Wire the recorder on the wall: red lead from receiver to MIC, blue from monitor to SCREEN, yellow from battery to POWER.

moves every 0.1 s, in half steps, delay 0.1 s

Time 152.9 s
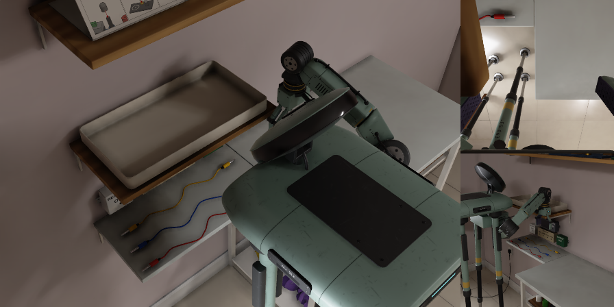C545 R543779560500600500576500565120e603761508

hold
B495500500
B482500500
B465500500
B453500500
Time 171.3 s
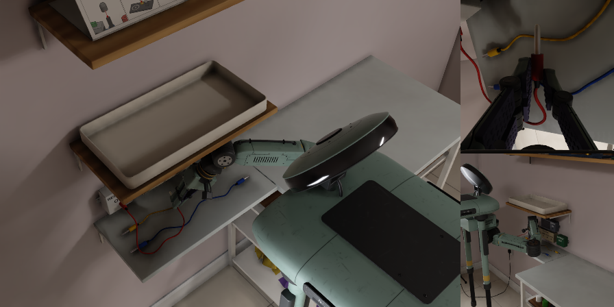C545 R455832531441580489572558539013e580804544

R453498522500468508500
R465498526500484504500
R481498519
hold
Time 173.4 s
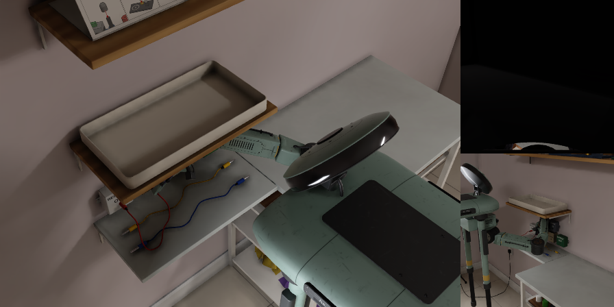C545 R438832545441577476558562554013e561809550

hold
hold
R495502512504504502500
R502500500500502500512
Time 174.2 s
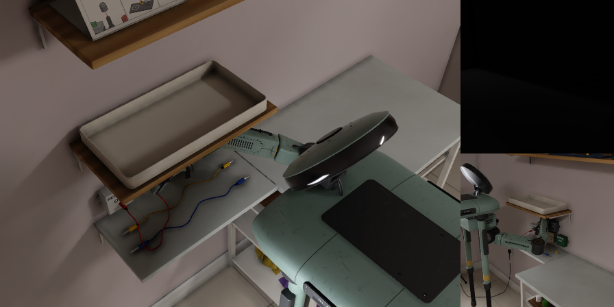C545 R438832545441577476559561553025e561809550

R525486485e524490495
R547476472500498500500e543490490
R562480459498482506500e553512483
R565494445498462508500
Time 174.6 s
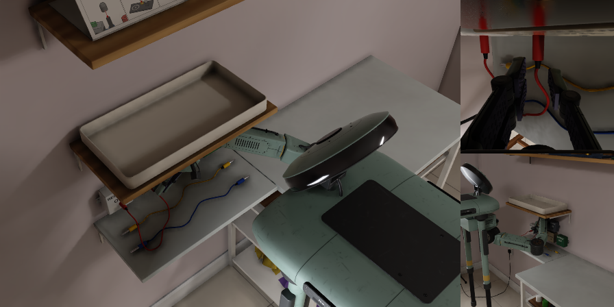C545 R445829541441577476558561554025e565808549

R566508427504448502500
R567514411512442495505
R555516403518440495500e502500500
R537516400522440499500e486494507
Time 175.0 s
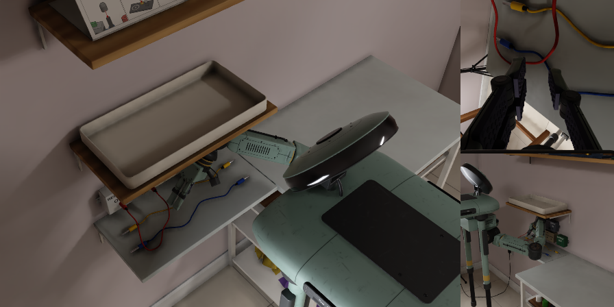C545 R458830525452578460535559573027e572813546

R505516404526444507500e461490514
R473516405529446511500
R442514413533450514500
R426514420535452512500
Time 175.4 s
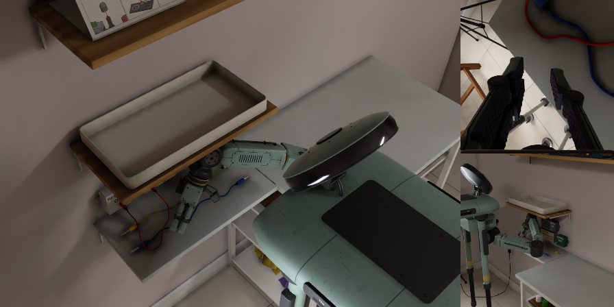C545 R455834504464585461495540592030e560811550

R418516426536452508500e359454521
R412518428534448504500e345446510
R409520441530446501500e346456494
R406524457526446497500e351464481
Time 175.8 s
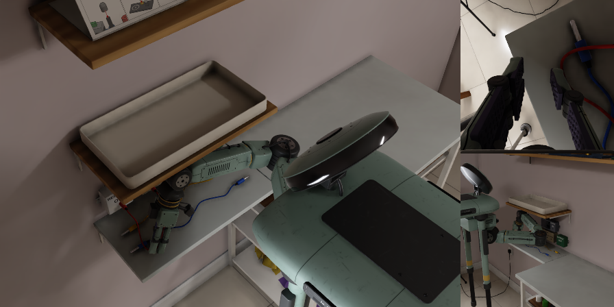C545 R440837491472591470465520591030e537803553

R410526502530456496500
R426528542534468496500
R463532558526482497500
R500534550514492499500
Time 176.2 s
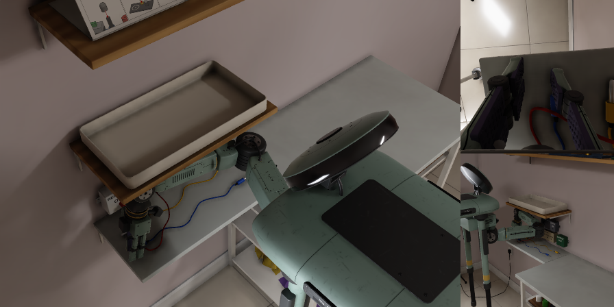C545 R423842492483597484439503579030e512796548

R526524541
R536510536e547502514
R540502534e551496515
R539500530
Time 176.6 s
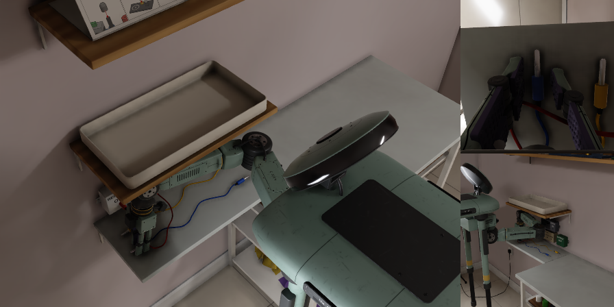C545 R429846501483598487438500579030e519797551

R523500519
hold
hold
hold
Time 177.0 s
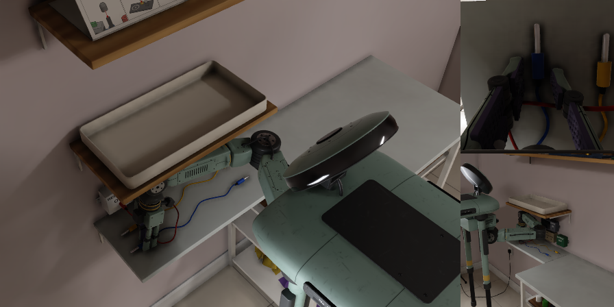C545 R432846503483598487438500579030e523797551

R500504500502496500500
R498506500500492500470
R498506498500494500500
hold
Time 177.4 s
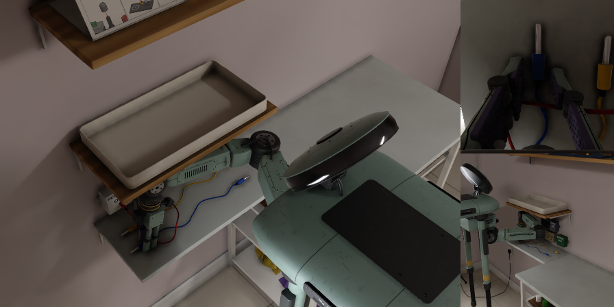C545 R432847503484598486435500576027e523798551

hold
hold
hold
hold
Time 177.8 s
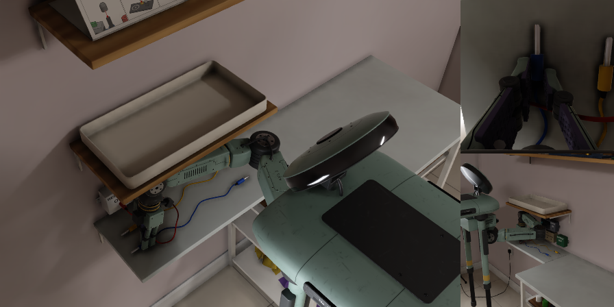C545 R432847503484598486435500576013e522798551

hold
R500500500
R510484493502508502500
R525466481504518506500
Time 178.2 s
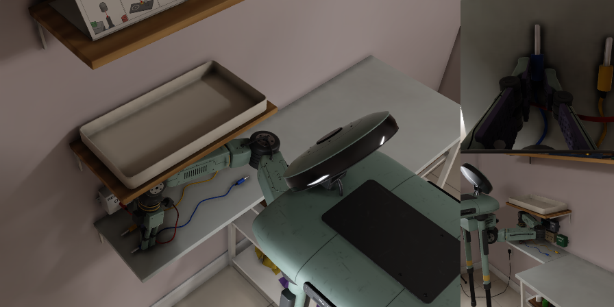C545 R432847503484598487436500577013e523798551

R552468463504526506500
R577482448500530502500e544480506
R594494461492538498500e566492507
R599496485484546493500e588502506
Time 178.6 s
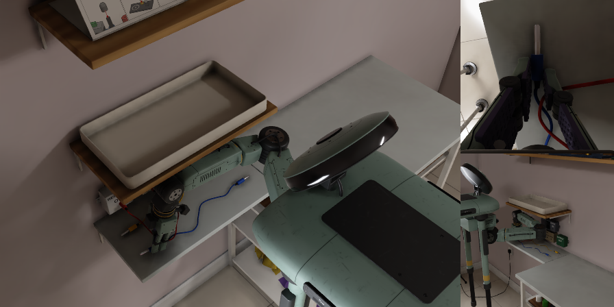C545 R444842495479597492452497587013e529794552

R592496511478552493500
R579496524476552493500
R570494536476554495500
R574494544478556497500
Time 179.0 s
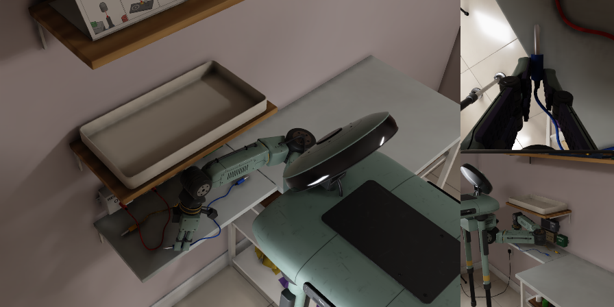C545 R462841497478596486486511598013e549796553

R580492552478554499500e642528461
R583490562476552503500
R572488582474550505500
R551486597474546507500
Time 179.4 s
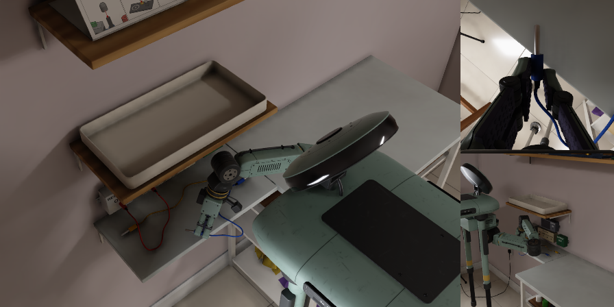C545 R479839509470593479524528593013e578803545

R515482609473544513500e564538453
R480480613477544517500
R452482610483546519500
R439482603485546519500
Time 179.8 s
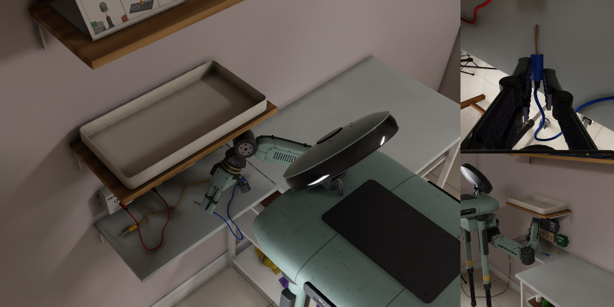C545 R480835531454585475547547575013e593812535

R437484591481540515500e469510518
R444486579478528507500e457500528
R455492560484516503500e459494526
R466496538494508502500
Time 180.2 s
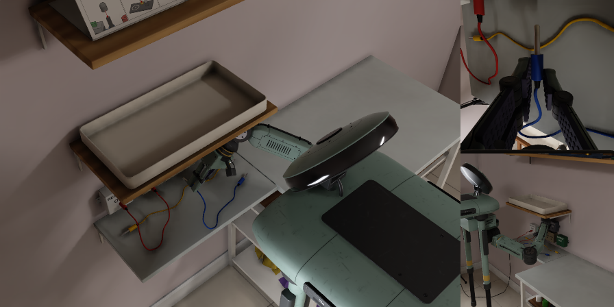C545 R468832550442577475559561552013e585815540

R481500519
hold
hold
hold
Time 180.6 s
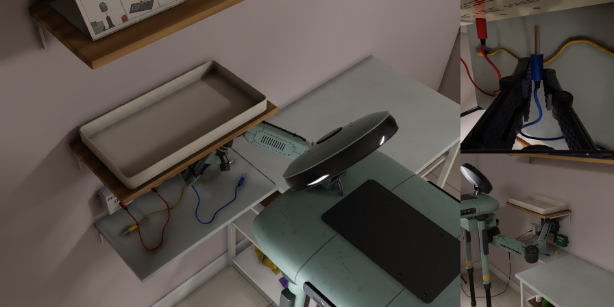C545 R465832553441577477560561551013e583814541

R494500506
R487500513500502500500
R485500517
R487500515502500502500
R489500515504498504500
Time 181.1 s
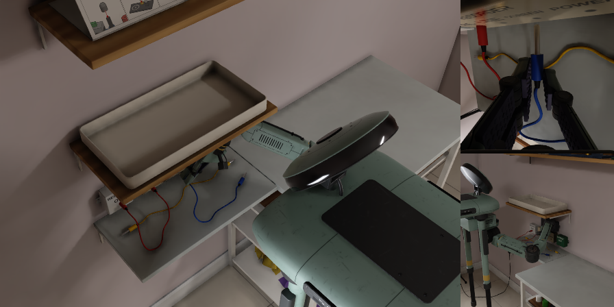C545 R463832555441577477560562551013e581814542

R487500517504496504500
R485500519504498502500
R485500519
R485500521
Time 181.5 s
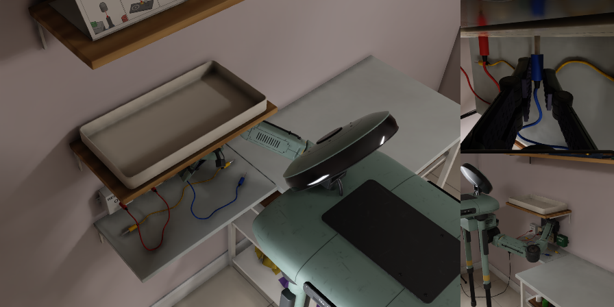C545 R461832559440577477558561554013e577815543

R483500521502504502500e488492507
R481500525e488492507
R478502531e486494507
R483502527
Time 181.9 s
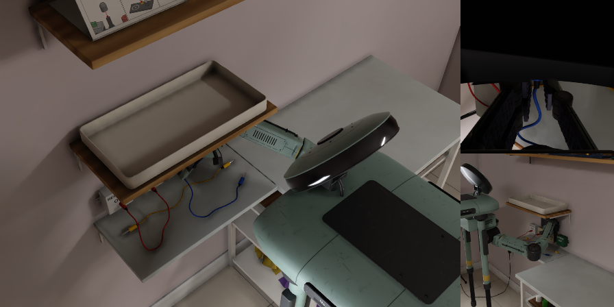C545 R459832561440577477558561553013e575813544

R487502521504506502500
hold
hold
R496500510502504502500
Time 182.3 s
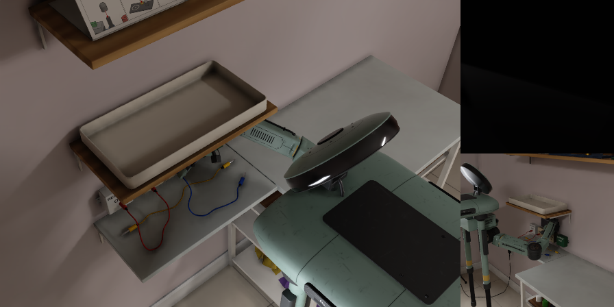C545 R458832562441577476558561554013e574813545

R502500500500500500512
R502500498
hold
hold
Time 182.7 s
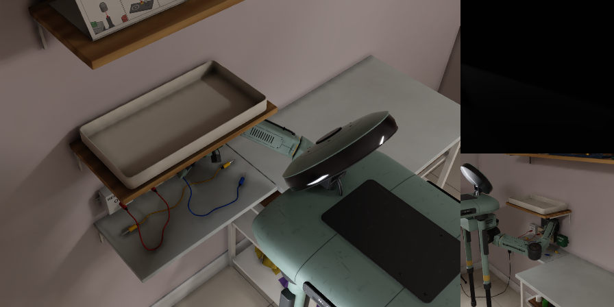C545 R458832562441577476558561554020e574813545

hold
hold
R504498498
R523486489
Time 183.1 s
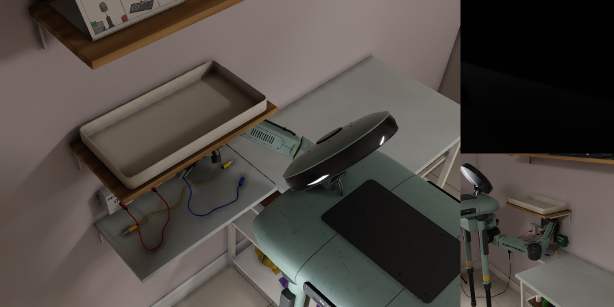C545 R458832562441577476558561554025e574813545

R547476476500504500500
R574484466506516502500e584504456
R590500460512526505500e616514430
R601514473520536501500
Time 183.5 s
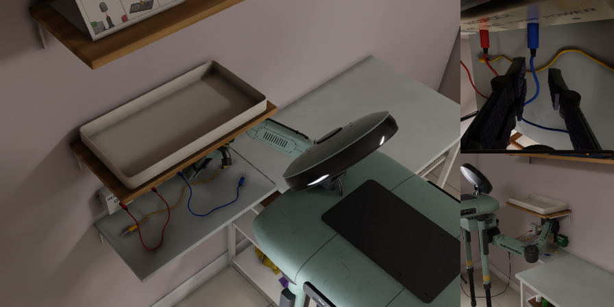C545 R471829555437577486562560550025e590814537

R605520491526544495505
R592518503525550489500
R572514506521550487500
R554512507513550483500
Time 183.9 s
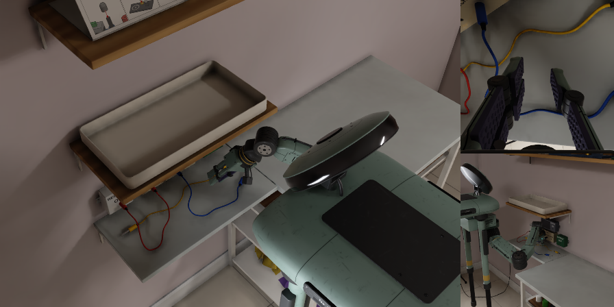C545 R490833555443579520580549535030e608813521

R546514508505552478500e508438504
R537516512495550474500e482426531
R531520516490550469500e461424550
R525524519484548469500
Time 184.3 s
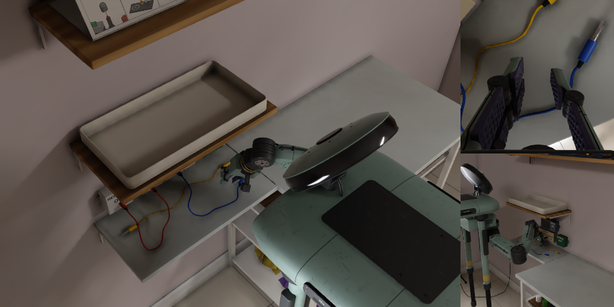C545 R498835556464586536593536508030e609804522

R523526519481546471500
R523526519475544471500
R523520521473540471500e440460545
R519514519477532475500e452466534
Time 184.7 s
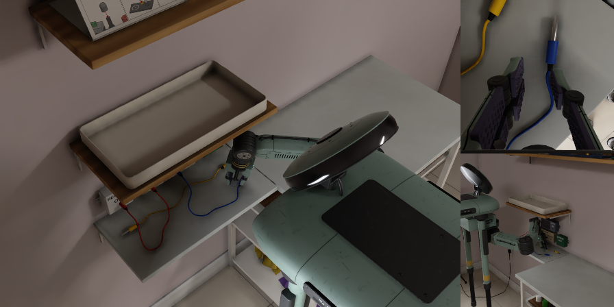C545 R503841560494596529595514473030e597793533

R515508515485524481500
R510504506493514490500
hold
hold
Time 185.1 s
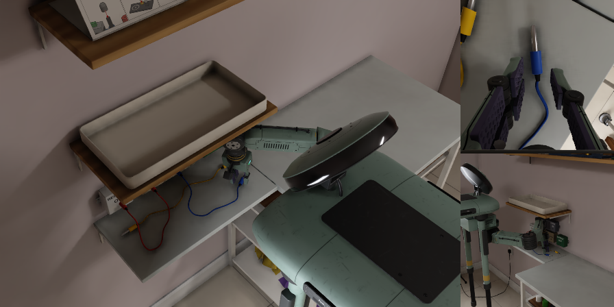C545 R506842563509598519591500458030e589788538

hold
R500508500500490500500
R502516502500482500500
R502524500500484500500
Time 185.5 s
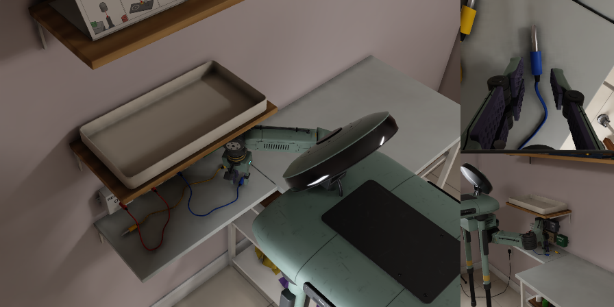C545 R505843563508598519593500462030e590788538

R500526500500492500470
R500518500
R500508500
hold
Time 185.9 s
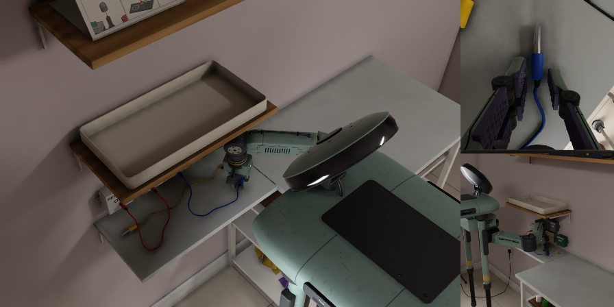C545 R505847563507598520595500468020e591791538

hold
hold
R502500500500500502500
R502484498504494508500
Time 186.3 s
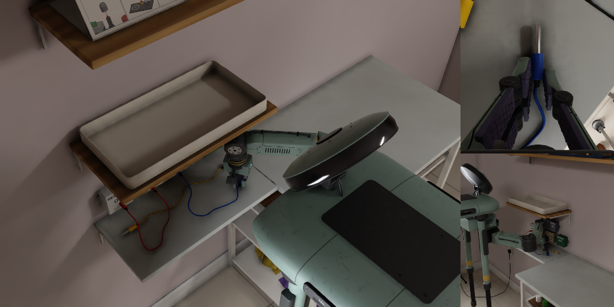C545 R505847563507598520595500468013e591791538

R502468498507488518500
R500464496510478531500
R500470494512472541500
R496472494508466544500e576568426
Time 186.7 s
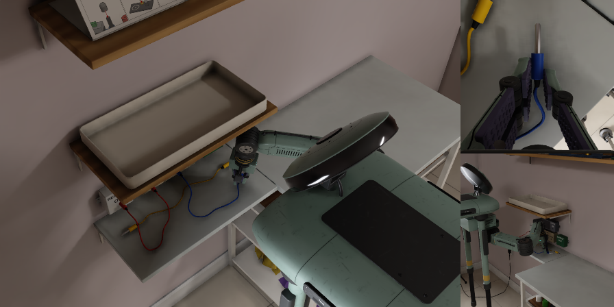C545 R506842562489596525596517479013e598794532

R490472496502462544500e560572431
R486470495496460544500
R484470497494460544500
R480470499492460544500
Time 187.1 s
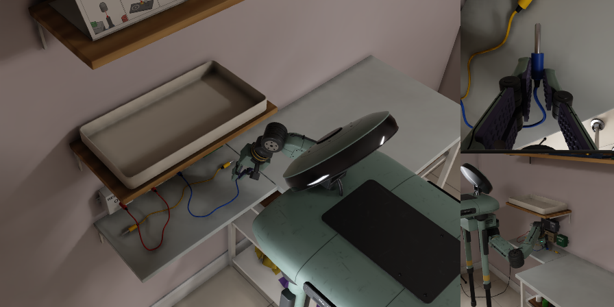C545 R504835561454587518589546504013e611809518

R474464499490460544500
R462452496488460539500
R450438496488458539500
R442428495488458537500
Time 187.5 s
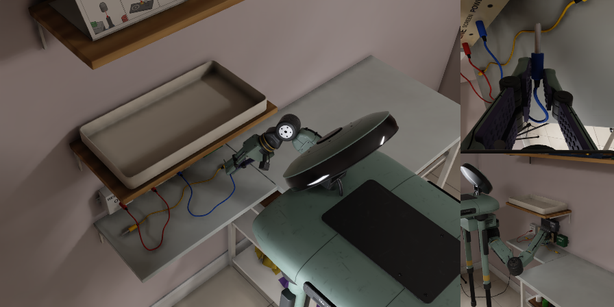C545 R496825561426567491563574524013e606826518

R438422499486458537500e435514561
R438428505484462533500e429502565
R441440513485466525500e427494562
R451462522489478515500e439488551
